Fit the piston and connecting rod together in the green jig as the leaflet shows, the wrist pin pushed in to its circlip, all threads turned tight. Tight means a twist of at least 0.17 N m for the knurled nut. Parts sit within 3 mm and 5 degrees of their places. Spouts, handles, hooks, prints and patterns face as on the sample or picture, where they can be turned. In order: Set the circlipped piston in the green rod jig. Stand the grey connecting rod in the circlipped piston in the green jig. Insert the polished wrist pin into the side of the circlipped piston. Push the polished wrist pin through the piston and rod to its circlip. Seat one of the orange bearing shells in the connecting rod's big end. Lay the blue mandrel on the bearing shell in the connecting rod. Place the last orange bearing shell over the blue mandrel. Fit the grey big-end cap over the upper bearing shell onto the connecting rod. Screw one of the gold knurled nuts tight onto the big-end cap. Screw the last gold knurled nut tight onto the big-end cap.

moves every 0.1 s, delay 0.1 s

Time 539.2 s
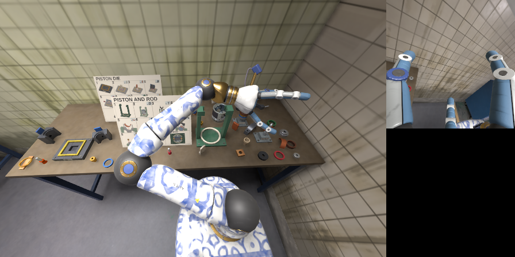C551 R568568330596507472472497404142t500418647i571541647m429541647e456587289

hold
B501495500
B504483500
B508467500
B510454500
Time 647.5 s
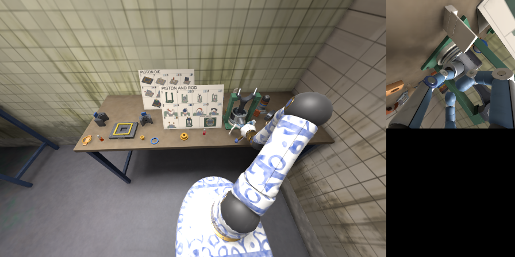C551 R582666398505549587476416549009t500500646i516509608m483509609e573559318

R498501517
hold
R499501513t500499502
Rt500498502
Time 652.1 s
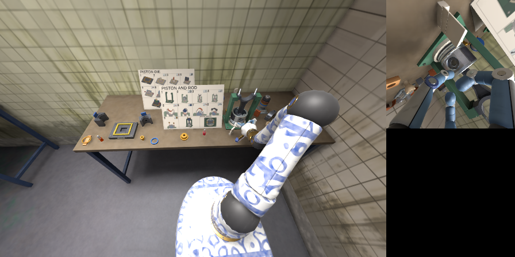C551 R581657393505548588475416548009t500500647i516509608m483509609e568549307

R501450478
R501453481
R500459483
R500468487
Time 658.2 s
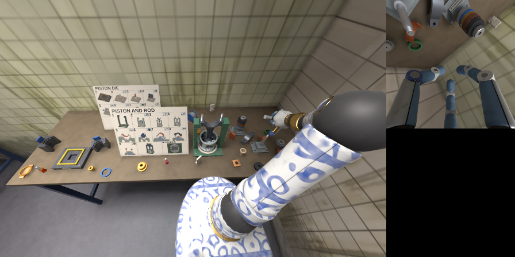C551 R611632381500570572461434564027t500478646i519511647m481511647e565540291

R536539499484492496500
R529544499485492496500
R523546500486492497500
R518543500488493497500
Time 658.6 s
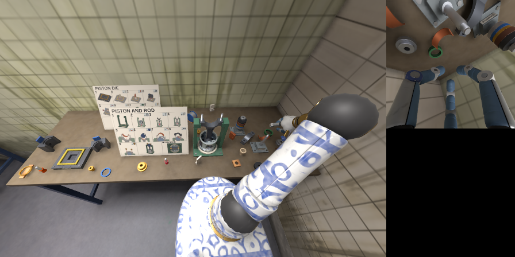C551 R625650380496584554450451571027t500478646i519511647m481511647e576551304

R514538501490495498500
R507529502494497498500e512519514
R502521503497498499500
R501511501
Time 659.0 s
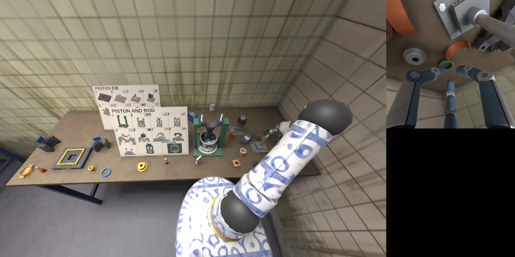C551 R628664380494589545445459573027t500478646i519511647m481511647e581560311

R500503501
hold
hold
hold
R500508505
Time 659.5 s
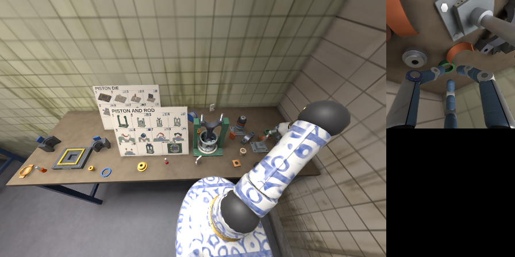C551 R628665381495589545445460573027t500478646i519511647m481511647e581561311

R500517509501500499500
R500523510
R499523507
R499521505
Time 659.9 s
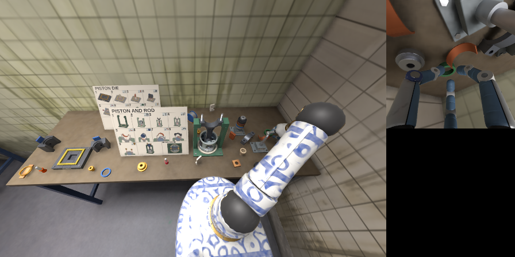C551 R628672384495589546444459572027t500478646i519511647m481511647e584566315

R500518504
R500511502
hold
hold
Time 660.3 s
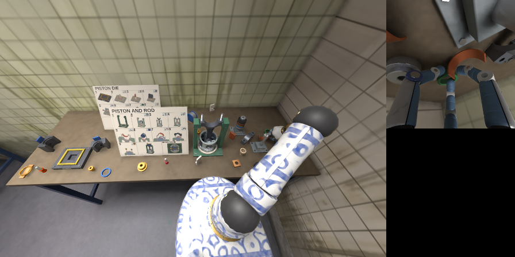C551 R628678385495589546444459572027t500478646i519511647m481511647e585570316

Rt500503500i498498500m503499500
Rt500505500i496497500m505497500
hold
Rt500505500i495498500m505497500
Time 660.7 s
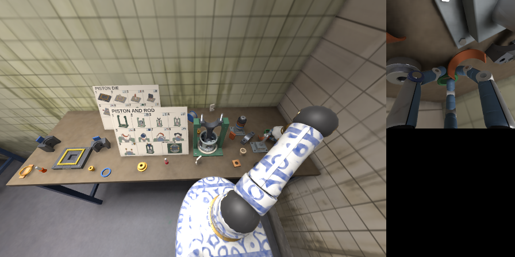C551 R628678385495589546444459572020t500483646i516509647m485509647e585570316

Rt500505500i495498500m505497500
Rt500505500i495498500m505497500
Rt500505500i495497500m505497500
Rt500505500i495497500m505497500
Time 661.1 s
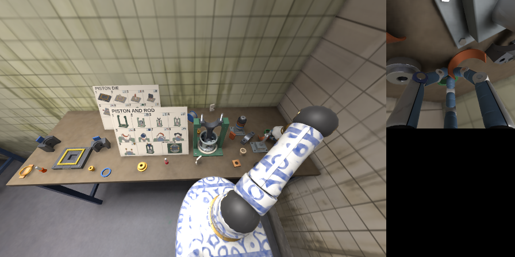C551 R628678385495589546444459572008t500488647i511507647m490506647e585570316

Rt500505500i495497500m505497500
Rt500505500i499499499m501499499
Rt500505497i492495495m508496495
Rt500513491i480488485m520490485
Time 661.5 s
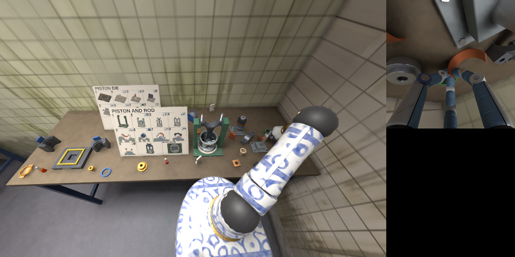C551 R628678385495589546444459572002t500492647i509506647m492504647e585570316

Rt500521485i471483476m529484476
Rt500522484i470482474m530484474
Rt500521485i471483475
Ri471483476
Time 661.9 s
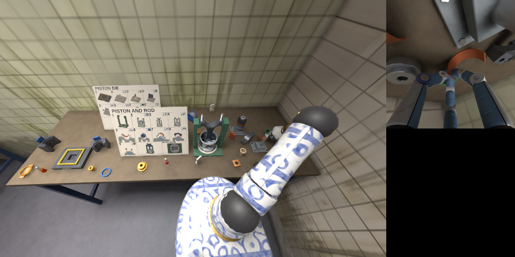C551 R628678385495589546444459572000t500494645i507505646m494502645e585569316

hold
hold
R500492500
R499481500
R496467500500501499500e487479493
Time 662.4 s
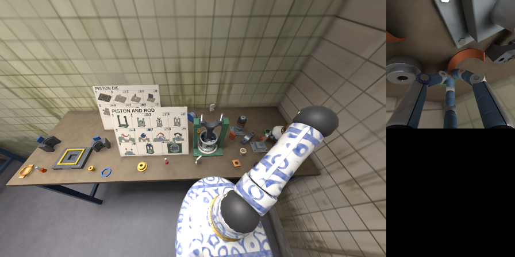C551 R628676385495589546444459572000t500494645i507505646m494503645e584567315

R492457500500501498500e481472489
R487452498501500496500
R484450497501500495500
R483448497500500495500
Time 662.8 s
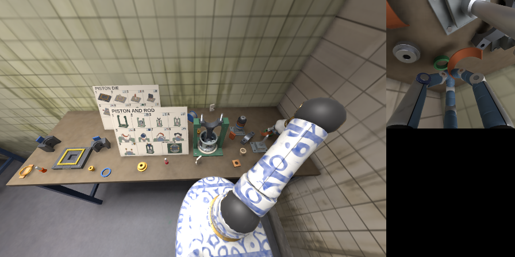C551 R624658385500588547443461572000t500494645i507504646m494503645e573554310

R482448498500500496500
R482449498500500496500
R483449497500500496500
R482449497500500495500e473480478
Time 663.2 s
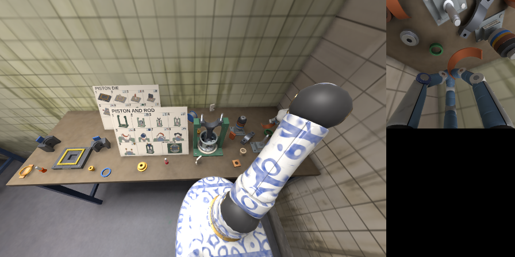C551 R617636383506588548441464572000t500494645i507504646m494503645e559543303

R482449498500500495500
R482449498500500496500
R483449498500500496500
R483449498500500495500
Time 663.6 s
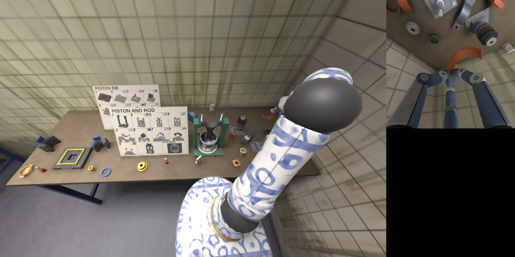C551 R609614382512587548439468572000t500494645i507504646m494503645e549536293

R483451497500500495500
R483459497500500496500t500520486
R484468498500500497500
R484473499500500497500
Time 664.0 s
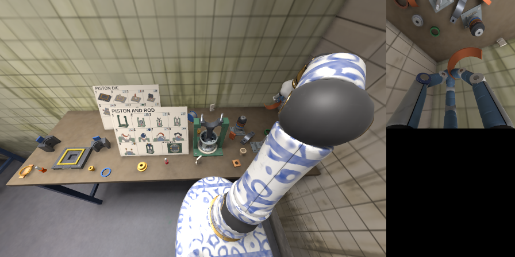C551 R602595381518586549437472572000t500494645i507504646m494503645e541532286

R483477499500500497500
R482482498500500497500
R481486497500500497500
R481487497500500497500
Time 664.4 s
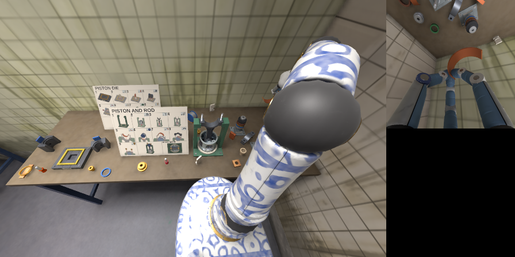C551 R595586380521585549436474572000t500494645i507504646m494503645e533532283

R480487497500501497500
R474490496500501497500e464502499
R463491494500500496500e445508503
R454492492500500495500e432515505
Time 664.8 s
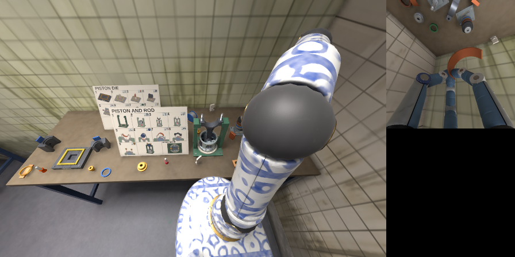C551 R585583378525584549435477573000t500494645i507504646m494503645e517533282

R450494490500500496500e427524505
R448498490500501496500e428531505
R447500492500501495500e438533498
R446501492500500495500
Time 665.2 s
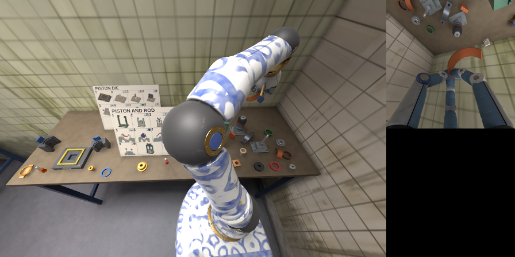C551 R564581374531581549434481573000t500494645i507504646m495503645e488545282

R447501491499500496500
R447501491499500496500e463528482
R447503492499501496500e468528481
R451510492499501495500e471530482
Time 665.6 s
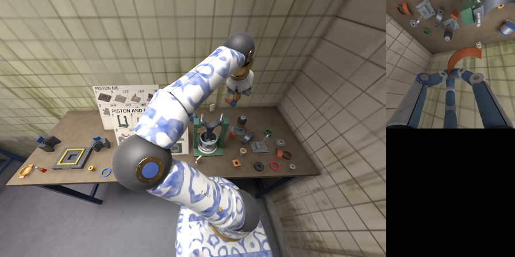C551 R541581370537579550433486573000t500494645i507504646m495503645e471557274

R461525494499501495500e473532484
R474539496499500495500e476531487
R489547498499500495500e481527491
R498547499499500496500e486522494
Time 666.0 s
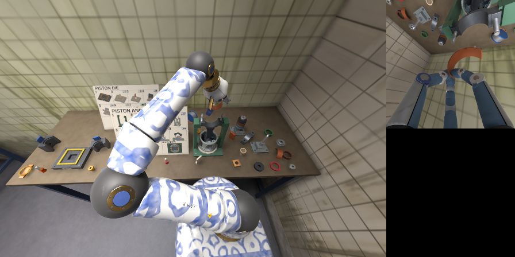C551 R527592367543576549433491573000t500494645i507504646m495503645e461570268

R500541500e491516497
R500532500500500499500e494511498
R501522500e497506499
R501513499e498504499
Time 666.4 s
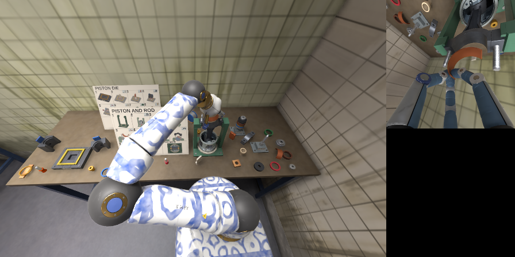C551 R526609367546574548433494574000t500494645i508504646m495503645e458576267

R500506500e500501500
Re500499500
hold
hold
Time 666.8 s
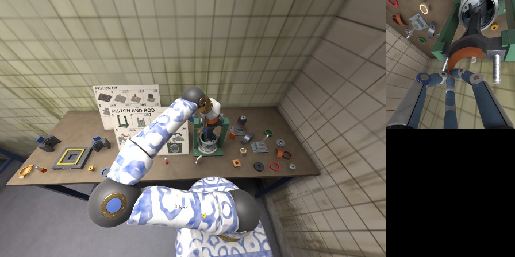C551 R526611367546574548433494574000t500494645i508504646m495503645e458576267

hold
R501504500500498499500
R501508501500496499500
R501509502500495499500
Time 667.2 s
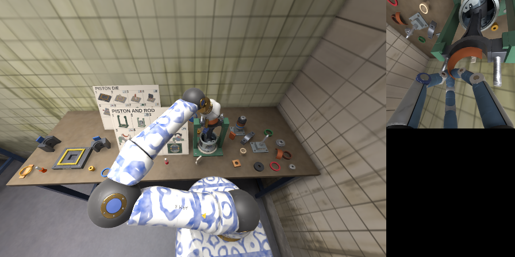C551 R527613368545574550431494572000t500494645i508504646m495503645e458576266

R502509502500495499500
R503508501
R503507500
hold
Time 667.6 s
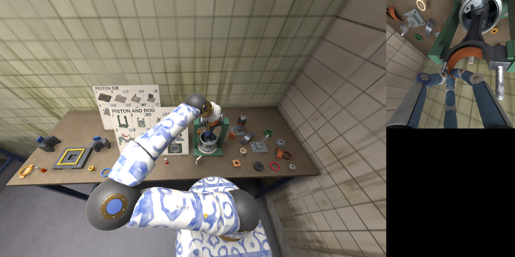C551 R528617368544574552427495569000t500494645i508504646m495503645e458575266

hold
hold
Rt500511494i484491490m516491490
Rt500499500i499500500m501500500
Ri501500500m499500500
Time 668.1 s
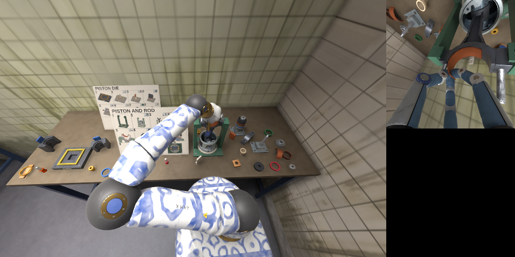C551 R528617368544573552427495569000t500494645i508505646m494503646e458575266

Rt500499499i501501499m499501499
Rt500499499i501501499m499501499
Rt500498499i501501499m498501499
Rt500493501i506503500m493504501
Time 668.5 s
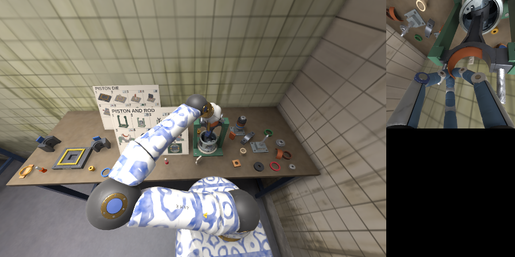C551 R528617368544573552427495569004t500491645i511506646m492504646e458575266

Rt500493502m493505501
Rt500493502i504502500
Rt500493502
R500498499t500493502
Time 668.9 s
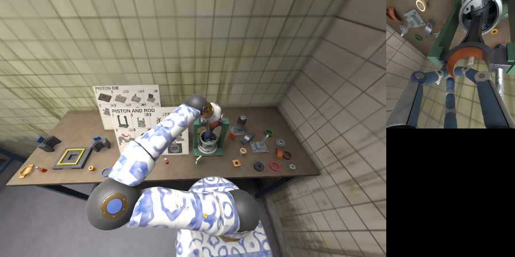C551 R527617368544574552427495569016t500487645i515509646m485508646e459575266

R498494496t500492502
R496490494t500487502i505503500m495503500
R495489494i507504500m493504500
R497490497t500495500m493504500
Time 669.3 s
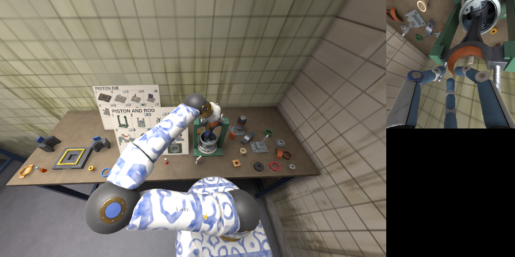C551 R526614366544573552427495569026t500476647i517510646m483510646e458576263

R500493502t500500499
R503494505
R504494506
R503496505
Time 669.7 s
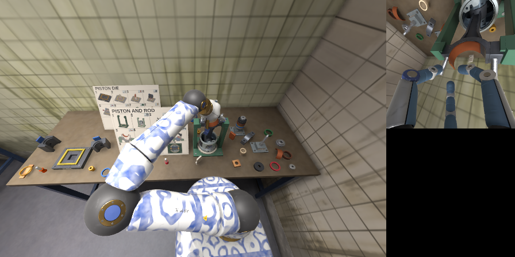C551 R526611367544574552427495569036t500474646i522513646m477513646e459574265

hold
R500499501
R500499500e503496498
Re503496498
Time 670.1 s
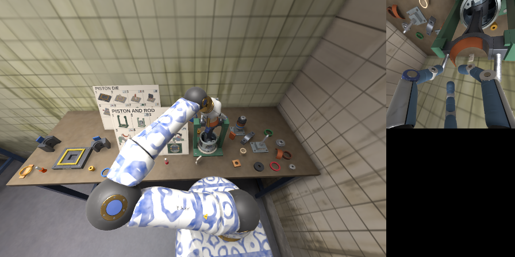C551 R527610368544574552427495569036t500474646i522513646m477513647e459573266

R500500500500499500500
hold
hold
R504501500
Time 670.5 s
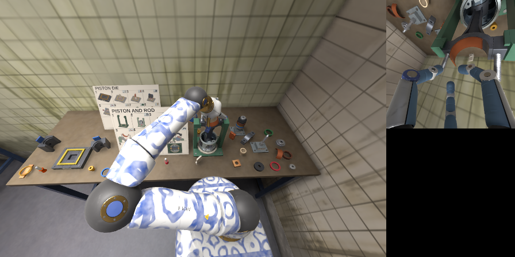C551 R527610368543573552427495568036t500474646i522513646m477513647e460573265

R508502500
R509504500
R509505500
R508505500
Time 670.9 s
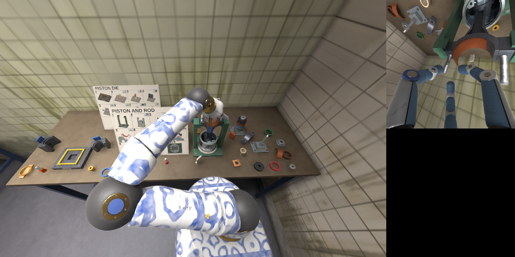C551 R529611368543574552427495568036t500474646i522513646m477513647e461571266

R507506500
R507507500
R507508501i501498501
R505508501
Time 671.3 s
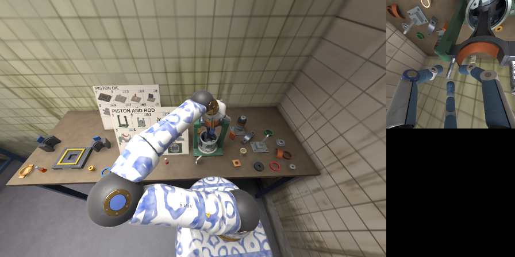C551 R532614368543574552427495568037t500474646i523515646m477513647e461570268

R505508500i499498500
R503505500i497497499
hold
Ri496494499
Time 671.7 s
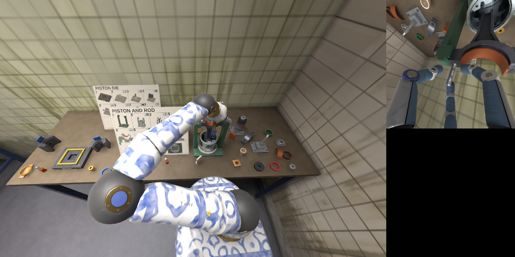C551 R533616369543574552427495568039t500474646i525517647m477513647e462570268

hold
R502499500i495493498
R502492501i495492498
R502483501t500496500i498494498m497502500
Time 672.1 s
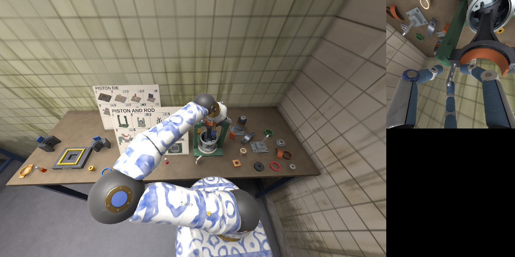C551 R534615369543574552427495568035t500474646i522511646m477513647e462569268

R501476500t500491500i508504500m492505500
R500474500t500486500i514510501m488507500
R500478500t500484500i516512501m486508500
R500483500t500489500e503496500
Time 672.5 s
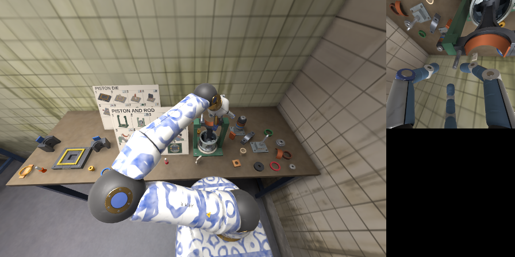C551 R534605369543574552427495568060t500461646i532518647m467519647e462569268

R500490500i507505500e502496499
Re501498500
hold
hold
R497499505498497499500
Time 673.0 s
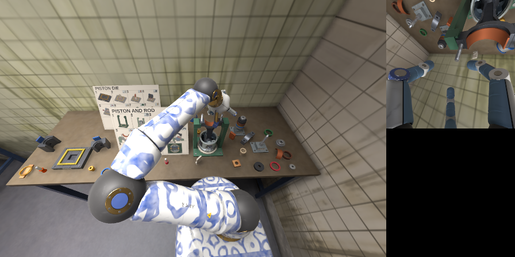C551 R534603369543574552427495568074t500455646i539522647m461522647e463568268

R494499510495492497500
R490498517491486496500
R487497522489482494500
R485496526488478493500
